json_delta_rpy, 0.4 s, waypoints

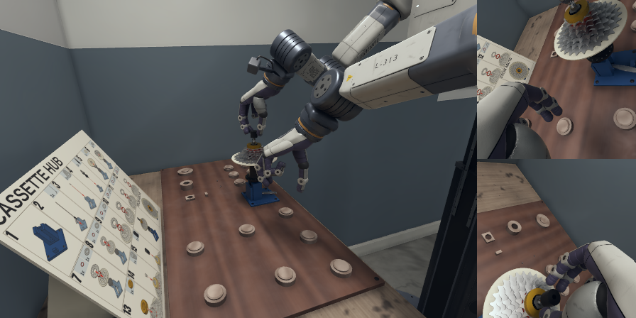R 538 15 1048, 1 -2 -100, 77 -64 2, 26, tips 15 26 125, 24 67 126, 6 67 125, -10 41 61, -22 40 56. L 462 178 963, 0 0 -100, -91 42 0, 61, tips 15 -8 124, 24 -85 125, 6 -85 125, -10 -40 66, -21 -39 60. Base. Camera 488 693 1210, 13 -93 -34, -99 -13 -5

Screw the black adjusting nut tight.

{"right": {"position": {"x": -0.1, "y": -1.0, "z": -0.5}, "rotation": {"roll": 0.3, "pitch": 0.0, "yaw": 49.4}, "thumb": {"thumb_x": 0.2, "thumb_y": 0.1, "thumb_z": 0.0}, "index": {"index_x": 0.0, "index_y": 0.9, "index_z": 0.0}, "middle": {"middle_x": 0.0, "middle_y": 0.6, "middle_z": 0.0}, "ring": {"ring_x": 0.0, "ring_y": 0.0, "ring_z": 2.9}, "little": {"little_x": 0.5, "little_y": -0.3, "little_z": 2.9}}, "left": {"position": {"x": -0.2, "y": -0.7, "z": 0.2}, "thumb": {"thumb_x": 0.1, "thumb_y": 0.6, "thumb_z": 0.0}, "index": {"index_x": 0.0, "index_y": -0.2, "index_z": 0.0}, "middle": {"middle_x": -0.1, "middle_y": 0.2, "middle_z": 0.3}, "ring": {"ring_x": -0.1, "ring_y": -0.1, "ring_z": -0.7}, "little": {"little_x": -0.6, "little_y": 0.2, "little_z": -0.8}}, "base": {"forward": 0.1, "left": -0.1, "turn_left": 0.0}}
